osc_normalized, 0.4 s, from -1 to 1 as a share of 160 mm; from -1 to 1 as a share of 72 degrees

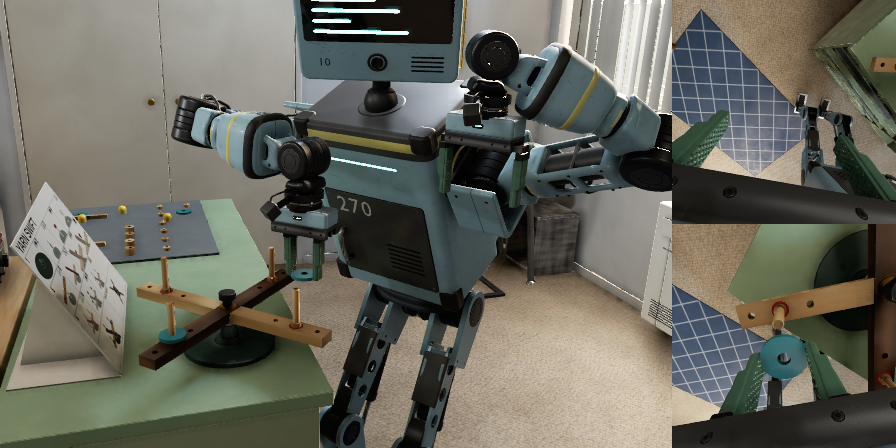R 402 58 183, 1 0 -100, 21 -98 0, 43. L 320 351 368, 0 -1 -100, 0 -100 1, 110. Base. Camera 1241 805 643, -74 -59 -31, -63 78 1

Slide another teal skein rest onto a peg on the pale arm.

[0.141, 0.030, -0.008, 0.000, 0.000, 0.000, 0.39, 0.000, 0.000, 0.000, 0.000, 0.000, 0.000, -1.00, 0.000, 0.000, 0.000]
